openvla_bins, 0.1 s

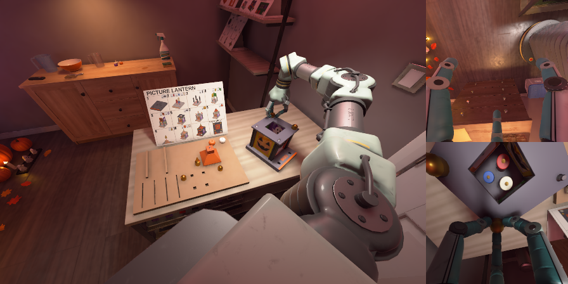R 307 -144 791, 0 69 72, -86 -37 35, 23, tips 0 -19 147, 17 10 147, -17 9 146. L -568 391 134, 0 70 72, 76 -46 45, 142, tips 0 82 147, 71 -41 147, -71 -41 147. Base. Head -40 46. Camera 646, 0 -70 -72

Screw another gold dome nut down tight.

128 128 128 128 98 97 50 128 127 128 129 128 128 128 128 128 128 128 128 128 128 128 255 128 128 128 128 128 128 128 128 128 128 128 128 128 128
